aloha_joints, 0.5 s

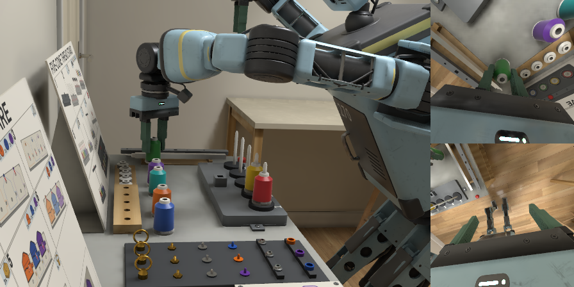R joints 160 34 -90 100 -52 105 -109, 406 -148 336, 0 0 -100, 0 -100 0, 110. L joints 130 15 -108 66 -74 82 0, 618 102 60, 0 0 -100, 75 66 0, 34. Torso joints 382. Base. Camera 573 1288 383, -8 -96 -25, -100 7 7
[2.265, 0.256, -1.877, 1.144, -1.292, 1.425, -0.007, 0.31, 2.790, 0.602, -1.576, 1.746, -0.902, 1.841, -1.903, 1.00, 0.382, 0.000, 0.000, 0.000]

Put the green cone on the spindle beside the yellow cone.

[2.444, 0.531, -1.877, 1.588, -1.252, 1.465, 0.145, 0.21, 2.791, 0.601, -1.576, 1.745, -0.901, 1.842, -1.903, 1.00, 0.382, 0.000, 0.000, 0.000]
